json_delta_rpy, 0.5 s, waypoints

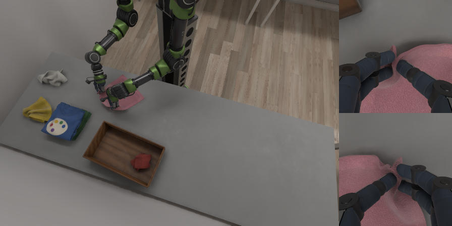R 522 -74 856, 40 -2 -91, -2 -100 1, 0, tips 0 -7 145, 12 9 147, -12 9 146. L 526 73 856, 40 -2 -92, -3 -100 1, 2, tips 0 9 146, 12 -9 148, -12 -10 147. Base. Camera 521 627 1835, -23 -25 -94, -74 68 1

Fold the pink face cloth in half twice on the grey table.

{"right": {"position": {"x": -22.7, "y": 1.2, "z": 24.9}, "rotation": {"roll": -1.0, "pitch": -15.9, "yaw": -0.1}, "thumb": {"thumb_x": 0.0, "thumb_y": 25.7, "thumb_z": -15.7}, "index": {"index_x": 0.0, "index_y": -20.6, "index_z": -10.1}, "middle": {"middle_x": 0.0, "middle_y": -18.9, "middle_z": -9.4}}, "left": {"position": {"x": -21.6, "y": 1.8, "z": 24.5}, "rotation": {"roll": -1.2, "pitch": -15.8, "yaw": 0.2}, "grip": 0.00, "thumb": {"thumb_x": 0.0, "thumb_y": -27.3, "thumb_z": -16.5}, "index": {"index_x": 0.0, "index_y": 24.0, "index_z": -12.0}, "middle": {"middle_x": 0.0, "middle_y": 23.2, "middle_z": -11.3}}}
